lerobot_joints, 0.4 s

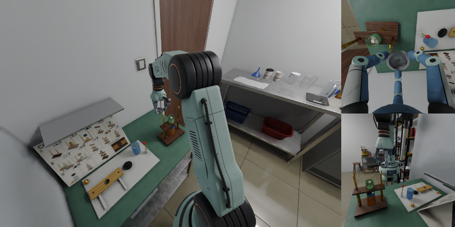R joints 19 26 82 3 67 -82, 519 -175 325, 1 1 -100, 47 88 2, 47, tips 0 -32 146, 27 16 147, -27 15 146. Torso joints 319. Base. Camera 32 154 781, 58 -51 -64, -66 -75 0
{"j1.pos": 19.4, "j2.pos": 25.9, "j3.pos": 82.5, "j4.pos": 2.5, "j5.pos": 67.4, "j6.pos": -82.0, "grip.pos": 33, "thumb_x.pos": 0.0, "thumb_y.pos": -32.0, "thumb_z.pos": 146.3, "index_x.pos": 27.2, "index_y.pos": 15.7, "index_z.pos": 146.8, "middle_x.pos": -26.7, "middle_y.pos": 15.4, "middle_z.pos": 146.2, "t1.pos": 318.9, "forward.pos": 0.0, "left.pos": 0.0, "turn_left.pos": 0.0}

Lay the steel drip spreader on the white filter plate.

{"j1.pos": 27.4, "j2.pos": 31.4, "j3.pos": 79.7, "j4.pos": 2.6, "j5.pos": 64.6, "j6.pos": -90.2, "grip.pos": 23, "thumb_x.pos": 0.0, "thumb_y.pos": -23.2, "thumb_z.pos": 143.8, "index_x.pos": 16.2, "index_y.pos": 8.7, "index_z.pos": 142.7, "middle_x.pos": -16.7, "middle_y.pos": 8.4, "middle_z.pos": 143.2, "t1.pos": 318.9, "forward.pos": 0.0, "left.pos": 0.0, "turn_left.pos": 0.0}
